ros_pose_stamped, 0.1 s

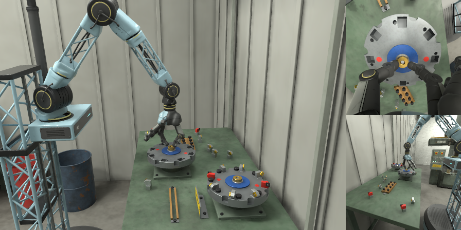R 622 -5 1006, -1 -1 -100, -91 41 0, 21, tips 0 -23 176, 30 124 156, 0 21 178, -30 125 157. Base. Camera 631 -1371 1595, 0 95 -31, 100 -1 -3
pose: {position: {x: 0.6217, y: -0.0048, z: 1.0062}, orientation: {x: 0.544, y: -0.839, z: 0.004, w: 0.006}}
gripper: {position: 0.0208}
thumb: {thumb_x: 0.0000, thumb_y: -0.0232, thumb_z: 0.1756}
index: {index_x: 0.0303, index_y: 0.1244, index_z: 0.1565}
middle: {middle_x: 0.0000, middle_y: 0.0209, middle_z: 0.1778}
ring: {ring_x: -0.0303, ring_y: 0.1248, ring_z: 0.1570}
base: {forward: 0.0000, left: 0.0000, turn_left: 0.000}

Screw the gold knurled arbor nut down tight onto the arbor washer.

pose: {position: {x: 0.6208, y: -0.0049, z: 1.0061}, orientation: {x: 0.678, y: -0.735, z: 0.003, w: 0.010}}
thumb: {thumb_x: 0.0000, thumb_y: -0.0232, thumb_z: 0.1758}
index: {index_x: 0.0303, index_y: 0.1244, index_z: 0.1564}
middle: {middle_x: 0.0000, middle_y: 0.0205, middle_z: 0.1781}
ring: {ring_x: -0.0303, ring_y: 0.1247, ring_z: 0.1570}
base: {forward: -0.0001, left: 0.0000, turn_left: 0.000}
